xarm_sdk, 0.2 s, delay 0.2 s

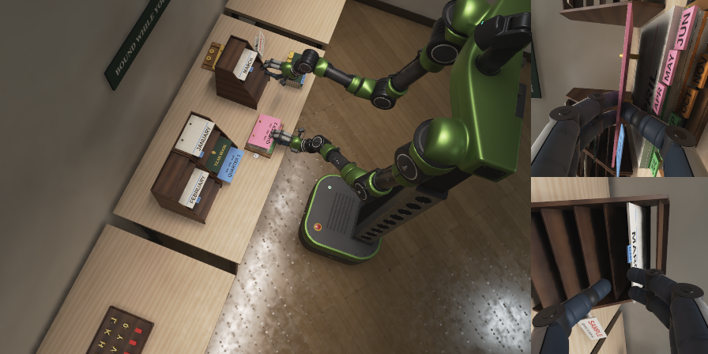R 674 -254 206, 91 -3 -42, 42 -1 91, 18, tips 0 -18 146, 12 17 147, -12 17 146. L 550 -16 74, 100 -4 -4, -4 0 -100, 0, tips 0 7 144, 12 -6 146, -12 -6 146. Base. Camera 434 808 1723, 5 -35 -94, -94 -32 7
right.set_servo_cartesian([674.4, -254.0, 205.5, 114.8, 0.0, 88.1])
right.set_gripper_position(121)
right.move_thumb(0.0, -18.2, 145.7)
right.move_index(11.5, 16.8, 146.8)
right.move_middle(-11.5, 17.1, 146.5)
left.set_servo_cartesian([550.0, -16.4, 74.2, -92.4, 0.0, -92.1])
left.set_gripper_position(0)
left.move_thumb(0.0, 7.5, 144.1)
left.move_index(11.5, -6.1, 146.4)
left.move_middle(-11.5, -6.3, 146.1)
base.move(0.0, 0.0, 0.0)

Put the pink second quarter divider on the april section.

right.set_servo_cartesian([722.7, -239.5, 197.7, 114.8, 0.1, 88.1])
right.set_gripper_position(120)
right.move_thumb(0.0, -18.1, 145.8)
right.move_index(11.5, 16.7, 146.8)
right.move_middle(-11.5, 17.7, 146.8)
left.set_servo_cartesian([549.3, -16.9, 70.1, -104.9, 0.2, -92.1])
left.move_thumb(0.0, 8.7, 144.2)
left.move_index(11.5, -8.1, 146.4)
left.move_middle(-11.5, -8.3, 145.9)
base.move(-0.1, -0.1, 0.0)
